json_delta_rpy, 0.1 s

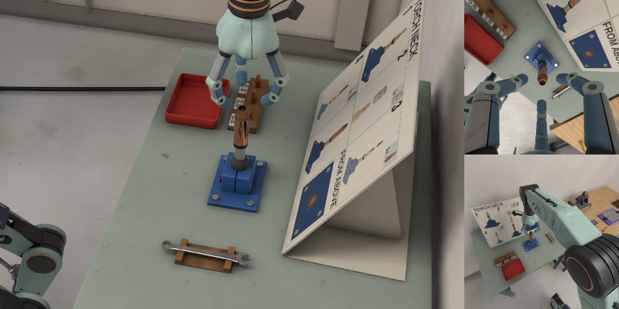R 542 -118 201, 1 0 -100, 15 -99 0, 54, tips 0 -34 147, 31 18 147, -31 18 147. Camera 526 -1018 907, 0 73 -68, 100 3 4

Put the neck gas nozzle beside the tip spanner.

{"arm": {"position": {"x": -0.4, "y": -1.4, "z": -11.6}, "grip": 0.32, "thumb": {"thumb_x": 0.0, "thumb_y": 1.3, "thumb_z": 0.0}, "index": {"index_x": -1.7, "index_y": -1.8, "index_z": 0.0}, "middle": {"middle_x": 1.7, "middle_y": -1.7, "middle_z": 0.0}}}
